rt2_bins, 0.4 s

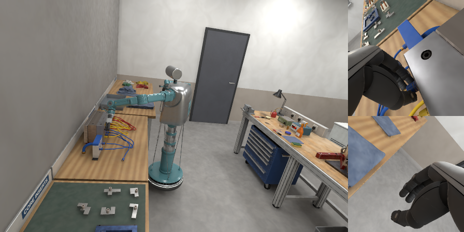R 273 -504 238, 0 0 -100, 35 -94 0, 28, tips 15 25 125, 21 69 125, 4 68 125. L 467 622 157, 7 -1 -100, 41 -91 4, 12, tips 12 -33 124, 21 -60 126, 3 -59 125. Base. Camera -359 2105 989, 16 -92 -36, -97 -22 14

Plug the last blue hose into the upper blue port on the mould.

0 128 128 128 128 128 128 182 128 128 128 128 128 128 128 128 128 128 128 128 128 128 128 184 128 136 130 128 121 129 128 123 129 128 128 128
